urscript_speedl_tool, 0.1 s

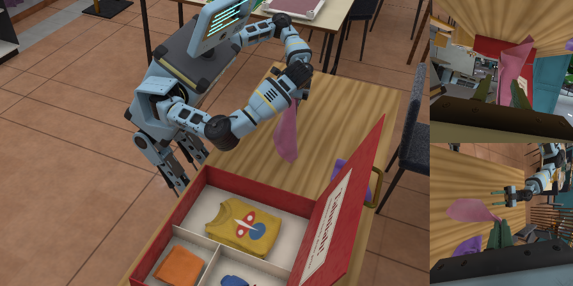R 304 863 1252, 18 72 67, 20 -70 69, 3. L 318 1057 1400, -42 25 -87, 90 -1 -44, 42. Base. Camera 2056, 0 67 74, 100 0 0

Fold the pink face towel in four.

speedl(in_tool([0.000, 0.000, 0.000, 0.00, 0.00, 0.00]), a=5) # right
rq_move(245) # right
speedl(in_tool([0.000, 0.006, 0.034, 0.00, 0.00, 0.00]), a=5) # left
rq_move(159) # left
set_base([0.000, 0.000, 0.00])
